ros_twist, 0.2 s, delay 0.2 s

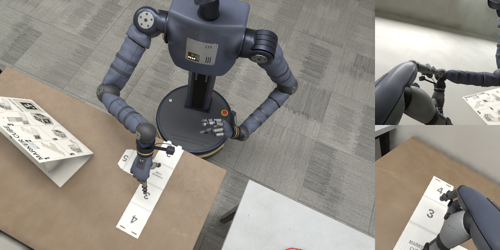R 612 -73 107, 2 23 -97, 98 -21 -2, 72, tips 15 -12 123, 15 106 124, 6 43 75, -10 40 66, -21 39 60. L 342 78 86, 39 -92 1, -1 -2 -100, 96, tips 15 12 123, 23 -106 124, 6 -106 125, -10 -40 66, -21 -39 60. Base. Camera 831 82 1196, -40 -6 -91, -24 97 4

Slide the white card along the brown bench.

right_twist: {linear: {x: 0.000, y: 0.000, z: 0.000}, angular: {x: 0.00, y: 0.00, z: 0.00}}
right_gripper: {position: 0.072}
right_thumb: {thumb_x: 0.000, thumb_y: 0.000, thumb_z: 0.000}
right_index: {index_x: 0.000, index_y: 0.000, index_z: 0.000}
right_middle: {middle_x: 0.000, middle_y: 0.000, middle_z: 0.000}
right_ring: {ring_x: 0.000, ring_y: 0.000, ring_z: 0.000}
right_little: {little_x: 0.000, little_y: 0.000, little_z: 0.000}
left_twist: {linear: {x: -0.007, y: -0.004, z: 0.000}, angular: {x: -0.01, y: 0.00, z: -0.03}}
left_gripper: {position: 0.096}
left_thumb: {thumb_x: 0.000, thumb_y: 0.000, thumb_z: 0.000}
left_index: {index_x: 0.000, index_y: 0.000, index_z: 0.000}
left_middle: {middle_x: 0.000, middle_y: 0.000, middle_z: 0.000}
left_ring: {ring_x: 0.000, ring_y: 0.000, ring_z: 0.000}
left_little: {little_x: 0.000, little_y: 0.000, little_z: 0.000}
cmd_vel: {linear: {x: 0.000, y: 0.000}, angular: {z: 0.00}}
